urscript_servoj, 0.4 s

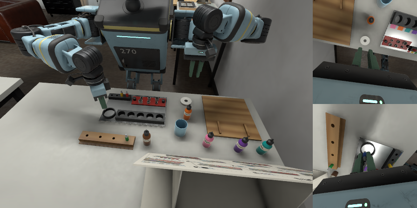R joints 125 25 -91 98 -84 90 -47, 502 -76 86, 1 1 -100, -86 -50 -2, 12. L joints 141 66 -87 125 -69 104 -118, 381 297 191, 0 0 -100, -1 -100 0, 18. Torso joints 381. Base. Camera 925 183 543, -70 -5 -71, -10 100 2
servoj([2.1897, 0.4317, -1.5941, 1.7093, -1.4725, 1.5640, -0.8227]) # right
rq_move(228) # right
servoj([2.4658, 1.1570, -1.5153, 2.1871, -1.1978, 1.8126, -2.0676]) # left
rq_move(213) # left
set_torso([0.381])
set_base([0.000, 0.000, 0.0000])

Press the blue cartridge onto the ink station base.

servoj([2.2143, 0.5272, -1.5923, 2.0536, -1.4402, 1.5480, -0.5664]) # right
rq_move(254) # right
servoj([2.4734, 1.1553, -1.5103, 2.1841, -1.1921, 1.8187, -2.0663]) # left
set_torso([0.379])
